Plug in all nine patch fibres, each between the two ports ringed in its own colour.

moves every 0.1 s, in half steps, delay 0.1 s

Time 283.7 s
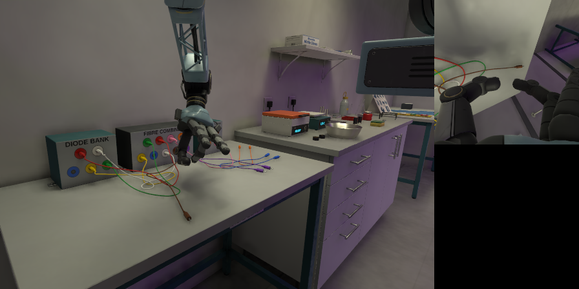C513 R484556428498583444562457435022t500476658i530625657m500522660r470625657e494433375

R502518432512436516500e514502407
R501518435510436520500e517502413
R500520439506436522500e518502420
R499522442506434522500e519504428
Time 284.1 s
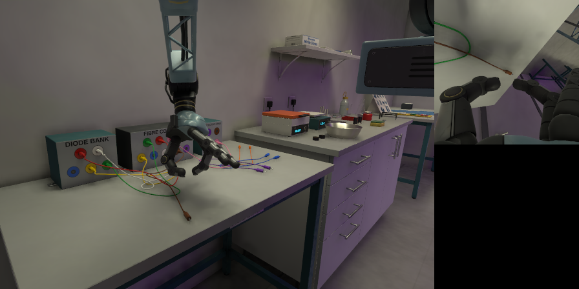C513 R484559416510587452588470464022t500476658i530625657m500522660r470625657e497433356

R499528445503434521500e518506436
R499530445500436521500e518508442
R500534452497444518500e514512453
R500534460496456514500e509514468
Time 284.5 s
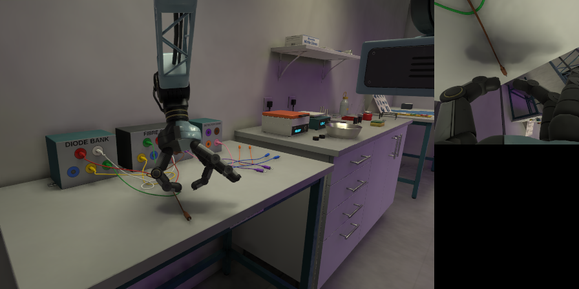C513 R484565404517590460598485509022t500476658i530625657m500522660r470625657e500435342

R500536470497474508500e504520480
R501534483498488504500
R501528492
R500518497
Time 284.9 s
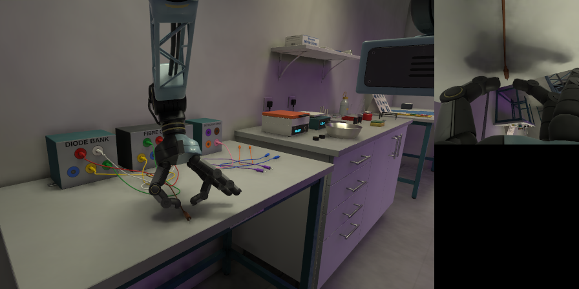C513 R484573397520590462594493532022t500476658i530625657m500522660r470625657e501439337

R500510500
hold
hold
R501498502
hold
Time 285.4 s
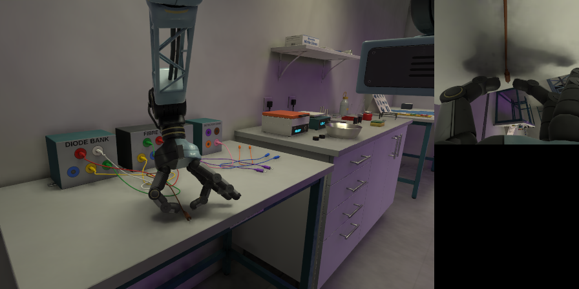C513 R484575397519590462595493532022t500476658i530625657m500522660r470625657e501440337

hold
R501498502
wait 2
R501500502
R505506503
